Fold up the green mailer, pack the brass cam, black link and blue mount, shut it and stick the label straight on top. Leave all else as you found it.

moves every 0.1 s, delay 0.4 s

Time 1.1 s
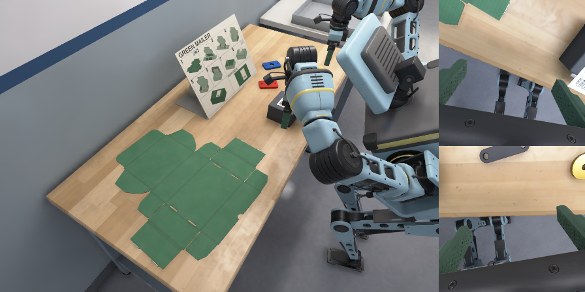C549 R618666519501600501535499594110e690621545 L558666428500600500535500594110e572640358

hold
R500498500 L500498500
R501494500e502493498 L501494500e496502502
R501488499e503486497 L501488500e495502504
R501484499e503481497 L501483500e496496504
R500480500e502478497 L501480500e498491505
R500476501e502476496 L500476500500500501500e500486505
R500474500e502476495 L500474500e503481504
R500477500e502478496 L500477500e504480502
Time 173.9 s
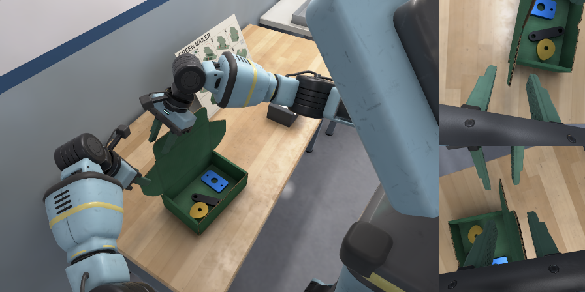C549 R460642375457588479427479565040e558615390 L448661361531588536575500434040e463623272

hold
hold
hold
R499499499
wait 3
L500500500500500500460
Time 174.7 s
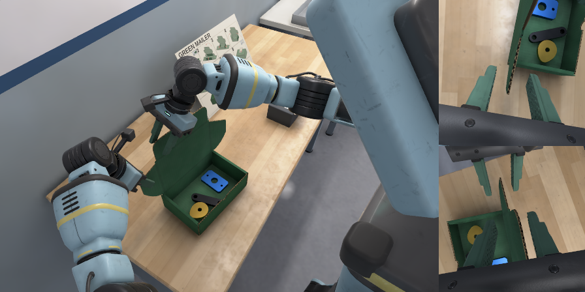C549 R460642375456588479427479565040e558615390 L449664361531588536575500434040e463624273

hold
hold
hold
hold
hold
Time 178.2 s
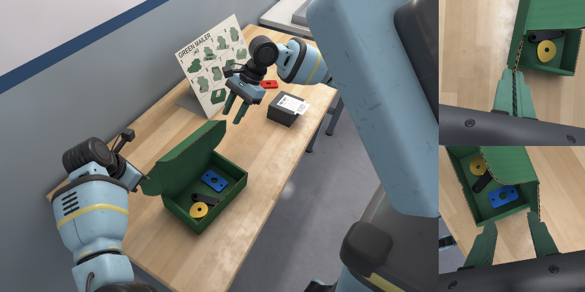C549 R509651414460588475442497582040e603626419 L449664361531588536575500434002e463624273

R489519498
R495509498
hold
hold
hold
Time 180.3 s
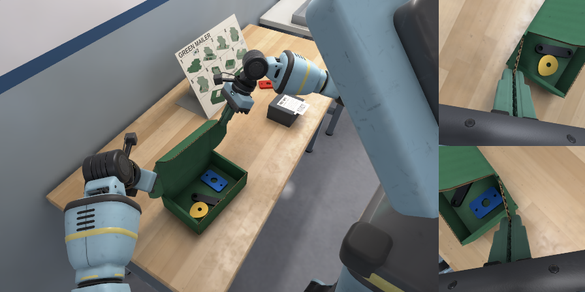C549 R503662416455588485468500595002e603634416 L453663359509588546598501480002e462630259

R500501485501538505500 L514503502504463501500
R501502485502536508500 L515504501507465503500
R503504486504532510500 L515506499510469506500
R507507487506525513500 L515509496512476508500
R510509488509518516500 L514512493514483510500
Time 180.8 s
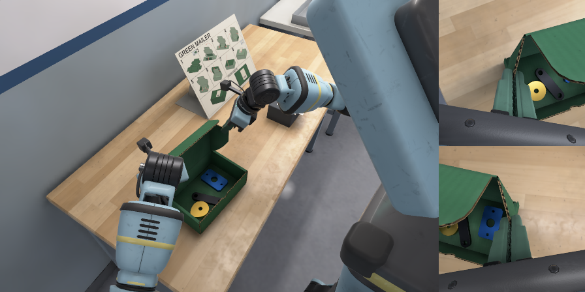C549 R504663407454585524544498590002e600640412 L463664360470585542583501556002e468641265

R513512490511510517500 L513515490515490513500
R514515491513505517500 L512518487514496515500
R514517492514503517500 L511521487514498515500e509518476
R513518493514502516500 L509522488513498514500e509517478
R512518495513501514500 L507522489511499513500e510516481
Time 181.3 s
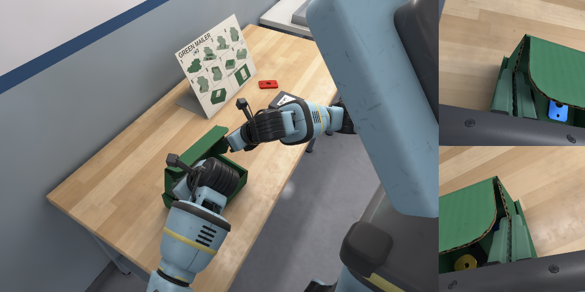C549 R507667399449569552574504567002e601651406 L471668358442568544557496582002e475652265

R510517497511500512500 L505521491509500512500e510513484
R507514499510500509500 L502519492507500510500e508510488
R505511500507500506500 L500516494505500506500e506507491
R503507501503500503500 L499511496502499502500e503504495
hold
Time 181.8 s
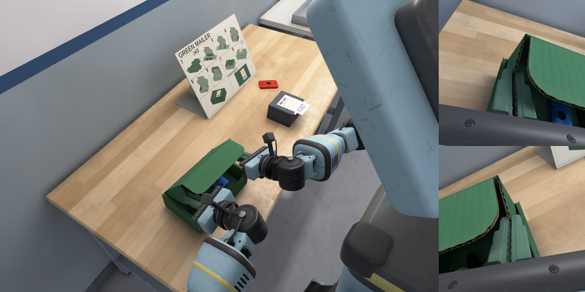C549 R513676394433534566572509569002e613661401 L477676353426533558559492580002e480661254

R501502503 L497506498
hold
L497506498499499498540
L497506498499499498540
L497506498499499498540
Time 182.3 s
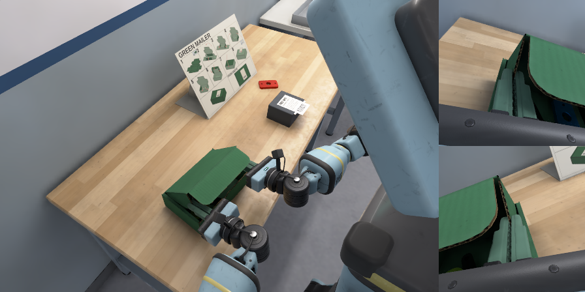C549 R514680393429522567570508571002e616662400 L478680352423520561561492579002e481663253

R500501501500501500500 L499501500500500498540
L500501500500500499540
L500500500499500500540
L500500501499500500531
L500500501
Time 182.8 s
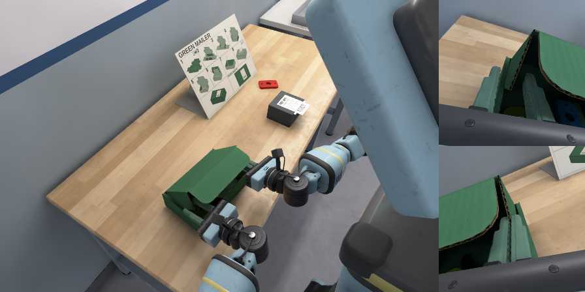C549 R515680394430522567570508571002e616662400 L478681351423522560560492579045e481663252

hold
hold
L502499497
L508497487
L509495477499501499500
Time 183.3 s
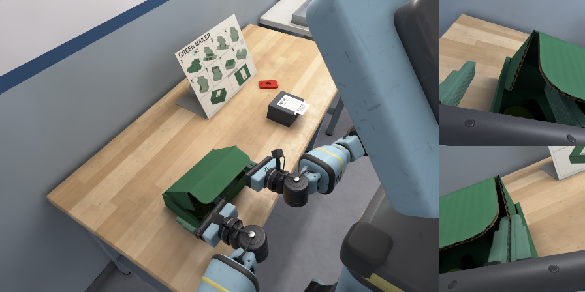C549 R515680394430522567570508571002e616662400 L478681351423522560560492579090e481663252

L499496473495505496500
L485498473491508494500e479473463
L474498478489511492500e474460461
L470498487488514489500e475454464
L473497501489516486500e477454475
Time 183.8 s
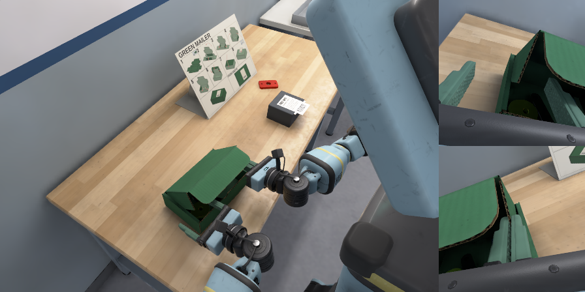C549 R515680394430522567570508571002e616662400 L479680342426527562563493578090e480661244

L476496511489517484500
L479495515490516484500
L482495516492515486500e485465505
L484495515492514487500
L486495514492513487500
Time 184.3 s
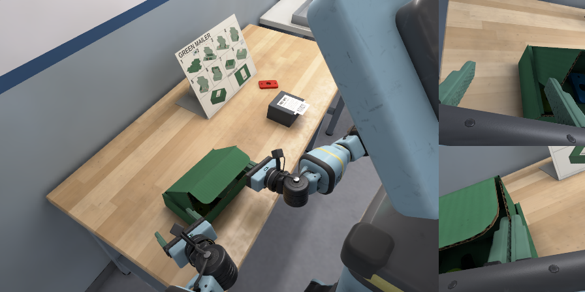C549 R515680394430522568570508571002e616662400 L465678338453554570580492560090e466638229

L488496514493512488500
L488496514494511489500
L490497517494512488500e495494524
L494499525494513485500e498508535
L501503533494514484500e501514546
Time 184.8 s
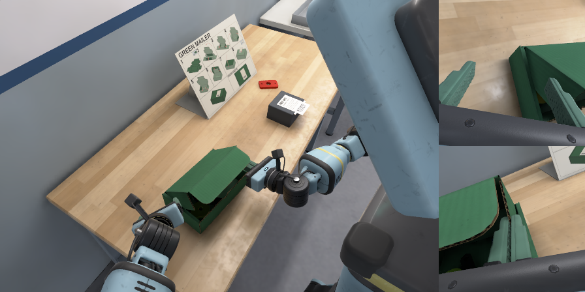C549 R515680394430522568570508571002e616662400 L456675347490573568590477538090e460622234

L510506541496513484500e505514555
L516510545498512485500e511515560
L518512545499510486500e517515561
L518513539500508488500e520513554
L517515527500505491500
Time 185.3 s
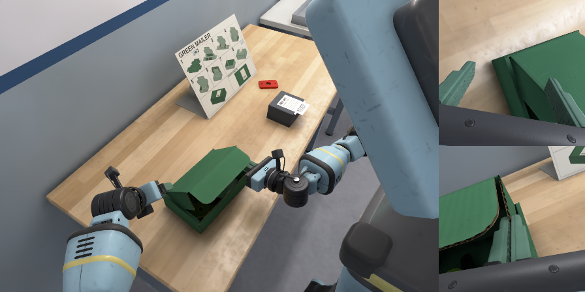C549 R515680394430522568570508571002e616663400 L455676362523577559588457521090e460625256

L514516515500503495500
L512517506
L510515500
L505508499
hold
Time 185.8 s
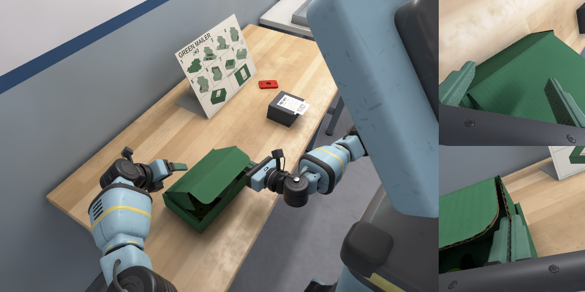C549 R515680394430522568570508571002e616662400 L465683380547570554579440510090e469632281

hold
R500500501499501500514
hold
hold
hold
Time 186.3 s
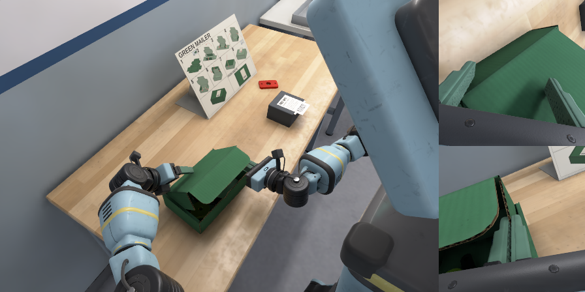C549 R515680394430522568570508571002e616662400 L468687380547570554579440510090e470634281

R501500499
R509497495
R520493490500499499500
R526487492498498496500e516492509
R526480497496497491500e515484516
R522473502493497487500e510479519
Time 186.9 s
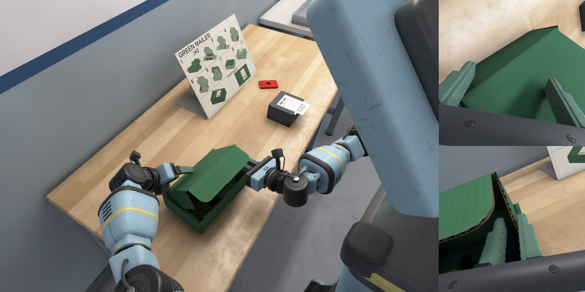C549 R516679393430523568571508570016e617663400 L468687380547570554579440510090e470634281

R518469503491496484500e503476520
R505469494491496484500e482481514
R490471483490498485500
R477477473490499487500
R470485467492499490500
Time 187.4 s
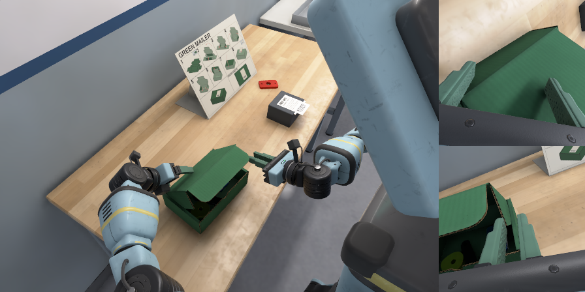C549 R529667391432542560568503574016e623654408 L468687380547570554579440510090e470634281

R467492463494500493500e440500476
R467497461495500494500e445499472
R467500461495500495500e451499469
R466500461496500495500e455498466
R466500461496500495500e459496465
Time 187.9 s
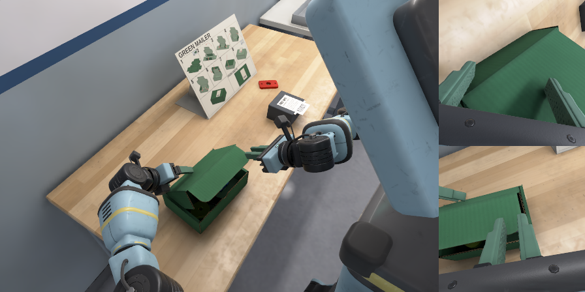C549 R517657376442564550566500575016e594652402 L468687380547570554579440510090e470634280

R467500462496500496500e464494465
R478500474497500498500
hold
R500500500
hold
